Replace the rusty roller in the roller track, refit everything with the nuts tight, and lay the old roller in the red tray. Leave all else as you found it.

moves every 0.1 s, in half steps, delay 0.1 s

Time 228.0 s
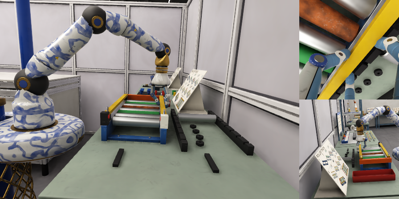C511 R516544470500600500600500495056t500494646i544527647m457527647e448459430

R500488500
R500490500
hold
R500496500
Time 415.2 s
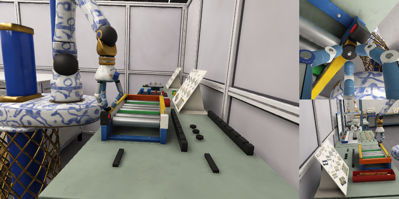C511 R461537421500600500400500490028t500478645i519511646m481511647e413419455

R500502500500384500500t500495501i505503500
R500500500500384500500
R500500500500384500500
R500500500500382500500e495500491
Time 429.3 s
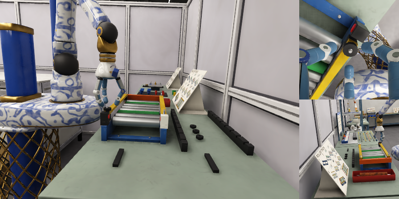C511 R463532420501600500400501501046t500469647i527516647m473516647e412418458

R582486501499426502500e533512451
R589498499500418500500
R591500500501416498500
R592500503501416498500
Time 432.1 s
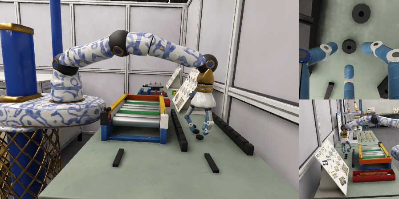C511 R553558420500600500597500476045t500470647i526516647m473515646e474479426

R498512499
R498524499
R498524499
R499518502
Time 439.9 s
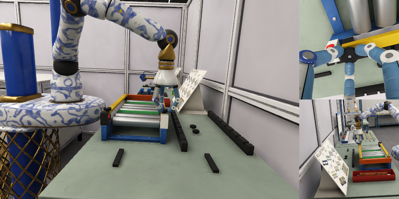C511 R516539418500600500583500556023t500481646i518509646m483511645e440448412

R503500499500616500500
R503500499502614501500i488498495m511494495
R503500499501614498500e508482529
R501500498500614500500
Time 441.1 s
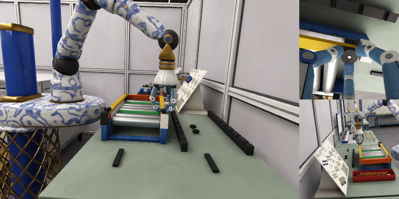C511 R516539418500600500455500411024t500481646i517510646m482510646e446437433

R498500499500614500500
R499502502500606500500
R499500502500564500500t500508497i489497496
R497500501500524500500
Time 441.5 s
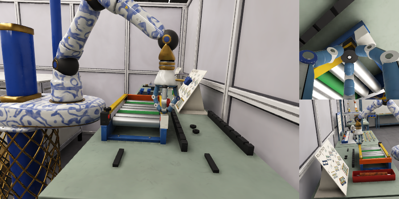C511 R516539418500600500403500475024t500481646i517510646m482511646e448436439

hold
hold
R499498502t500505498i492498497m508495497
R499496502499496502500t500502499i497499499m503498499
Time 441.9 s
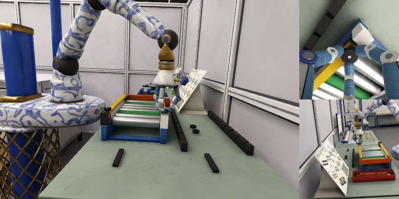C511 R516539418500600500401500486023t500481646i517510646m483510646e448436439

R499496502t500499500i501500500m499500500
R499494502500488500500t500499500i501501500m499501500
R499494502500448500500t500498500i501501500m498501500e490502481
R498498499500406500500t500498500i501501500m498501500
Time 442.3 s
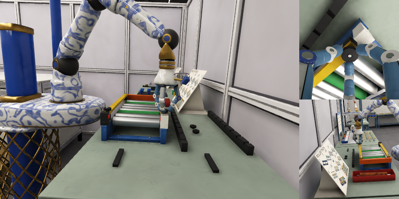C511 R516538418500600499403500477027t500479646i520511646m481511646e448436440

R501500498500386500500t500494500i504502500m496503500
R500500500500384500500m496502500
R500500500500382500500e489508470
R500500500500384500500t500498500i502501500
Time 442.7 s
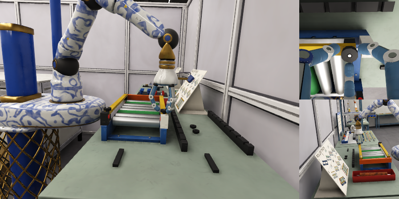C511 R516538418500600499454499411036t500474646i523513646m478513646e446437434

R500498500500382500500i501501500
R500500500500384500500e489510468
R500500500500384500500
R501500498500384500500
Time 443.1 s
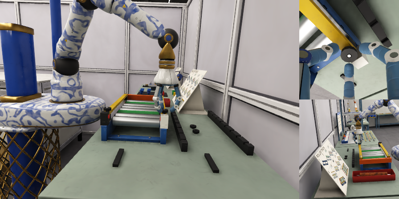C511 R516538418500600499541499409039t500472646i524514647m477513646e444439427

R500500500500384500500e488518465
R500498500500384500500
R499498497500384500500
R500500500500384500500e490522466
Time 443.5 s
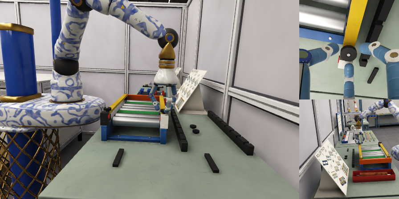C511 R516538418500600500597500474039t500472646i524514647m476513646e442442420

R500500500500382500500
R500500500498384499500
R500500500498384499500e492526467
R500500500500384500500
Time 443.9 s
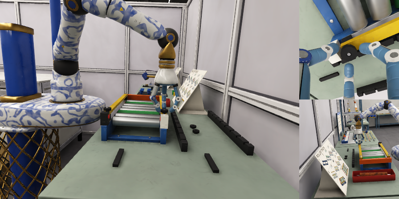C511 R516538418500600500580500559039t500472646i524514647m476513646e440447413

R501500498500384500500
R499500502498386499500e496530473
R499500502498382499500
R498500499498384499500
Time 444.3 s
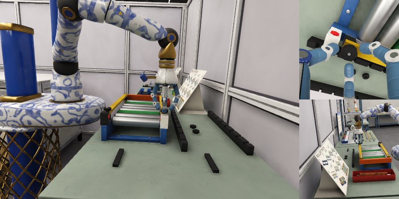C511 R516538418500600500504500600039t500472646i524514647m476513646e438453406

R500502500498384499500e499534476
R500504500500384500500
R501504498500382500500
R500504500498394499500e500530483
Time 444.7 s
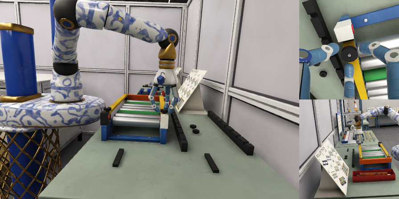C511 R516538418500600501424499565039t500472646i524514647m476513646e438461401

R499502502498434499500
R500500500500476500500
hold
hold
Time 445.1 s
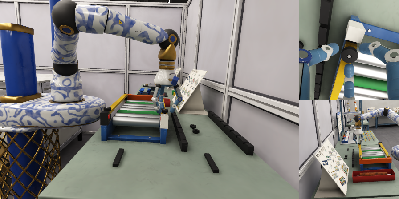C511 R516539418500600500404500530039t500472646i524514647m476513646e438465399

R500500500500502500500t500503500i498499500m501499500
Rt500505500i496498500m503498500
R499500502500502500500
R499500502500504500500t500505500i496497500m503498500
R500500500t500503500i497498500m503498500
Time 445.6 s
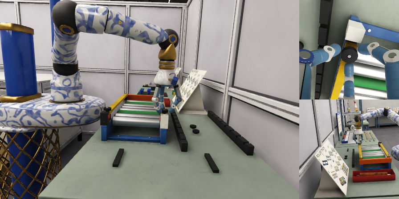C511 R516539418500600500405500531033t500476646i521512647m478512646e438465399

R500500500500510500500t500502499i497498499m502499499
R500500500500550500500t500507497i491495496m509495496
R500500500500594500500t500512495i485491492m515492493e501476513
R500498500500614500500t500514494i483491491m516491492
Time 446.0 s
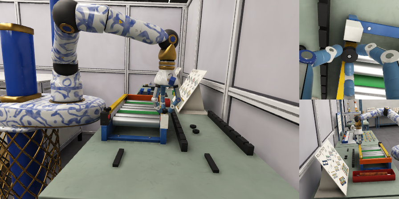C511 R516539418500600500412500547026t500479646i518510646m482511645e438463400

R500498500502618501500t500515493i481491489m516490491
R500498500502616501500e500472522
R499498502502616501500t500514494i481492490m515490492
R499496502500616500500t500513494e503470525
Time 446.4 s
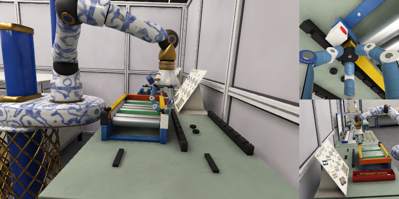C511 R516539418500600500480500598023t500481646i518509645m484510645e438457404

R499496502500616500500
R502498501502618501500i482492491m514491492
R502498501502618501500t500513494i483493491e506474528
R502496501502618501500
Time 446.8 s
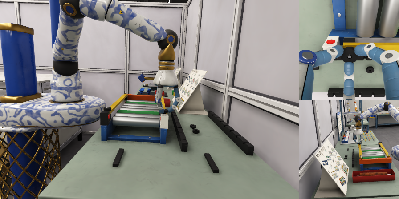C511 R516539418500600500563500577023t500481646i517509645m483510645e439450410

R502498501500616500500t500512494i484493492m513492493
R502496501500618500500e507476531
R502496501500616500500
R502498501501616498500
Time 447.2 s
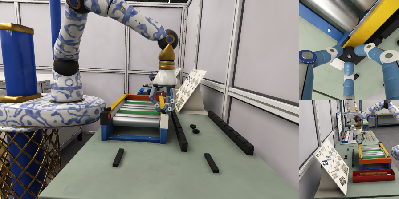C511 R516539418500600500600500498023t500480646i517509645m483509645e441444417

R502496501501616498500t500513494
R503496499502616501500i484493492m514492492e508486527
R503496499502618501500
R501496498500618500500
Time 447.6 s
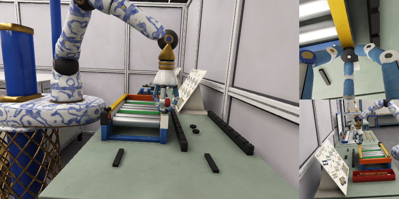C511 R516539418500600500562500422023t500480646i517509645m483509645e443440424

R500496500500616500500e508488529
R501496498500616500500
R501496498500616500500
R501496498500616500500e508492527
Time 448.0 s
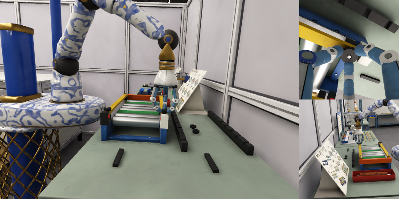C511 R516539418500600500477500403023t500480646i517509646m482509645e445438431

R501496498500616500500
R498496499500616500500
R498496499499608502500e508494523
R500496500499566502500
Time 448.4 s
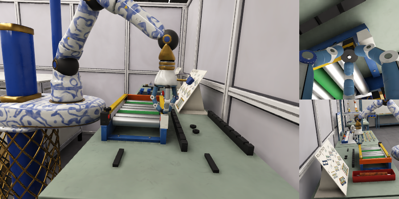C511 R516539418500600500410500457023t500481646i517509646m482510645e448436437

R500496500500522500500
hold
hold
hold
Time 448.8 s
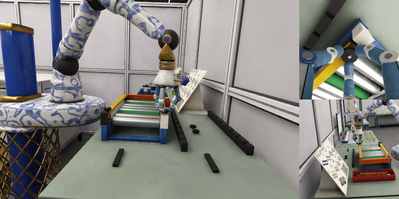C511 R516539418500600500401500485023t500481646i517509646m482510645e448436438

Rt500511495i485493493
R498492499
hold
Rm513491493
Rt500511495i486494492
Rt500510496i487494493m512492494
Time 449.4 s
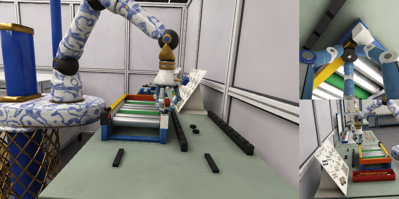C511 R516539418500600500401500485023t500480646i517509646m482509645e448436438

Rt500507497i490496495m509494496
R498492499t500503499i497498499m503498499
R500490500t500500499i501500500m500501500
R500490500500498500500t500499500i501501500m499501500
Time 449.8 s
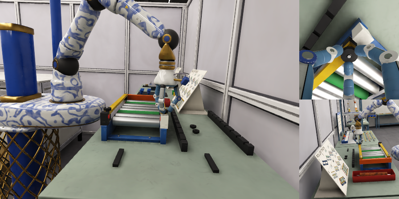C511 R516538417500600500401500485025t500480646i517510646m481510646e448436438

R497492501500488500500t500498500i502501500m499501499
R498498499500448500500t500495500i505503500m496502500
R500500500500406500500t500494500i506504500m496503500
R499500502500388500500t500495500m496503501
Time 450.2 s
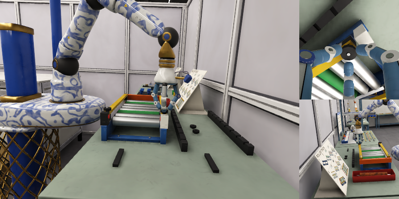C511 R516537417500600500409500458030t500477646i520511646m479511645e447436438

R499500502498384499500t500496501e489506470
R500500500498384499500
R500500500500384500500
R500500500500382500500
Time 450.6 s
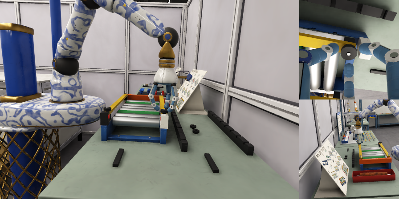C511 R516537418500600499475499403039t500472647i524514646m476513646e445437432

R500500500500384500500e489514468
R500500500500384500500
R501500498500384500500
R500500500500382500500e490516466
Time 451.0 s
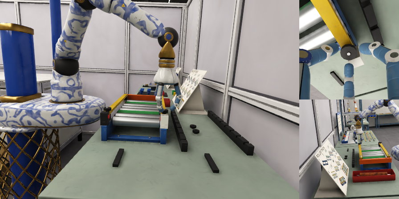C511 R516537418500600500560500420039t500472647i524514646m476513646e443439426

R500500500500384500500
R500500500500386500500
R500500500500382500500e490522466
R500500500498382499500
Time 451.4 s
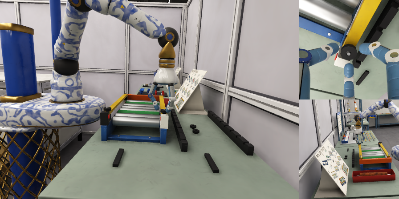C511 R516537418500600500600500497039t500472647i524514646m476513646e441443419

R498500499498384499500e492526467
R499500502500382500500
R500500500500384500500
R500500500498384499500e495530470
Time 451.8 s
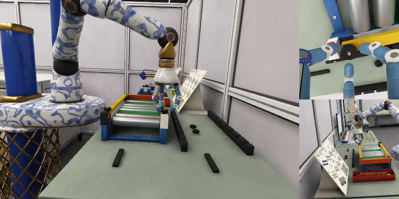C511 R516537418500600500565500576039t500472647i524514646m476513646e439448411

R500500500498384499500
R500500500500384500500
R500500500498384499500e498532473
R500502500498384499500
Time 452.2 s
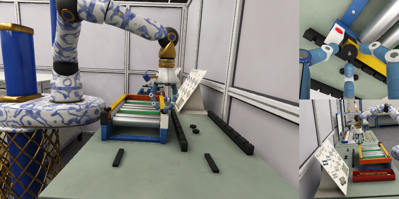C511 R516537418500600501481499598039t500472647i524514646m476513646e438455405

R500504500498384499500
R500506500498384499500e500534478
R499504502498390499500
R500502500500434500500
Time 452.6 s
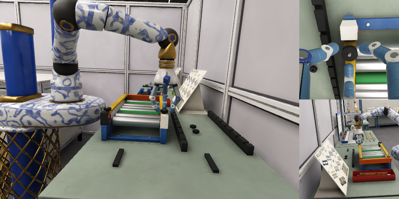C511 R516538418500600500412500548039t500472647i524514646m476513646e438462400

R500500500500478500500
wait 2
R500500500500500500500
Rt500503500i498499500m502499500
R499502502t500505500i497498500m504498500
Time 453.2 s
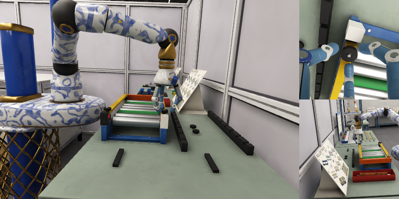C511 R516538418500600500405500530039t500472647i524514646m476513646e438464399

R499504502500502500500t500505500i497498500
R500504500500504500500t500505500i497498500m504498500
Rt500504500i497498500m504498500
R500498500500502500500i497498500
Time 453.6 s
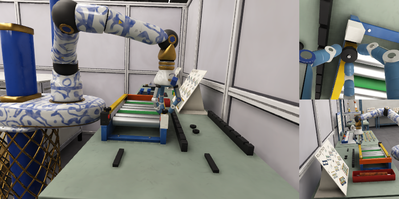C511 R516539418500600500405500531030t500478647i520512646m480511646e438464399

R500498500500510500500t500503498i496498498m504498498
R500500500500550500500t500507496i492495496m509495495e500492504
R500500500500594500500
R500498500502614501500t500508497i491495496m510493495
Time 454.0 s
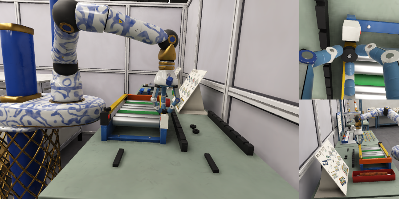C511 R516539418500600500417500555025t500480646i518510645m483511646e438463399

R500498500502618501500t500509496i489494495m511491494e501470520
R501498498502616501500t500511495i486494493m513490493
R500496500500616500500t500513494i484493492m514489492
R500496500500618500500t500514494i483491491m516488490e503470525
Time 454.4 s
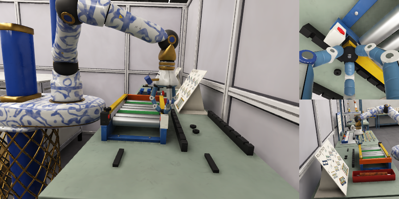C511 R516539418500600500491500600023t500481645i518510645m483511645e438457404

R500496500502616501500
R500496500502616501500
R500496500500616500500e505472530
R500496500500618500500
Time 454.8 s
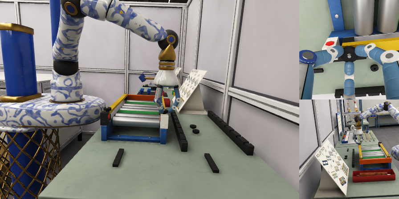C511 R516539418500600500572500570023t500481646i517510645m483510645e439450410

R500496500502618501500
R500496500502616501500e505476530
R500496500500616500500
R500496500500616500500
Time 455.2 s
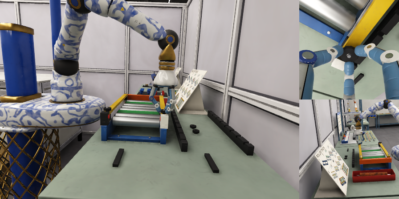C511 R516539418500600500599500487023t500481646i517509645m483510645e441445417

R499496502500616500500e505480530
R500496500500618500500
R500496500500618500500
R502496501500616500500e508486529
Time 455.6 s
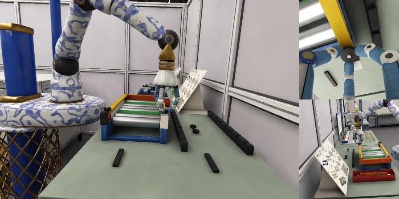C511 R516539418499600500553500415023t500480646i517509645m483510645e443441424

R500496500500618500500
R500496500500616500500
R500496500500616500500e508490529
R500496500500618500500
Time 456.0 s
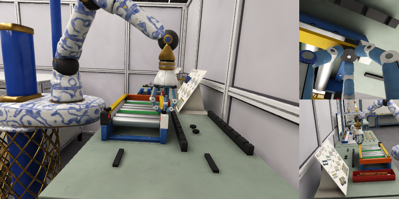C511 R516539418500600500467500406023t500481646i517510645m483510645e446438431

R500496500500616500500
R500496500500616500500e509494525
R501496498500610500500
R501496498499568502500
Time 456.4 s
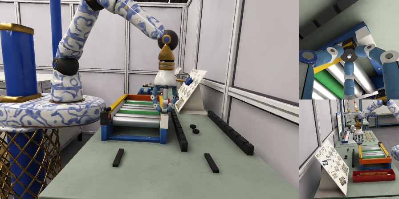C511 R516539418500600501406500466023t500481646i517510645m483510645e447436437

hold
hold
hold
R500494500t500507497i492495496m509494496
R500492500t500501500i499500500m501500500
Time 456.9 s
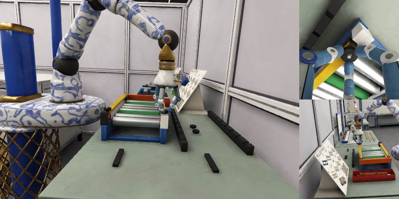C511 R516539418500600500401500486023t500481646i516510645m482510645e449436439

R501490498500496500500t500499500i501500500m499500500
R500490500500488500500t500498500i501501500m499500500
R498496499500448500500t500498499i502501499m499500499
R498500499498406499500t500495500i504502500m497502500e488504476
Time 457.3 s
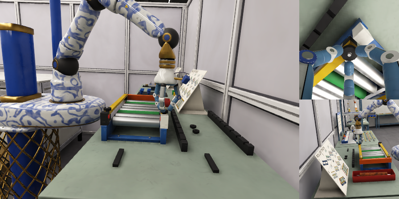C511 R516537418500600500403500476026t500479646i517511645m481511646e448436439

R498500499498386499500t500494500i505502500m496503500
R500500500500384500500i505502501
R499502502500384500500m497502500
R500500500500384500500t500498500i502501501e489508468
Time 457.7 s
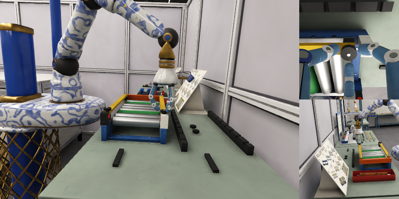C511 R516537418500600499454500411036t500473646i522513646m477513646e446437434

R500498500500382500500
R501500498500382500500
R500500500500384500500e489514468
R499500502500384500500i501500500
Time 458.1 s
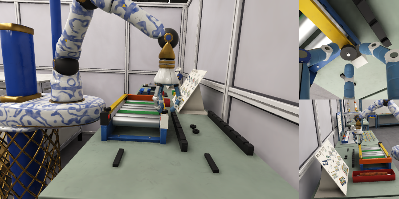C511 R516538418500600500541500409039t500472646i524514646m476514646e444439427

R500500500500382500500
R500500500500384500500e490520466
R500500500500384500500
R498500499500382500500
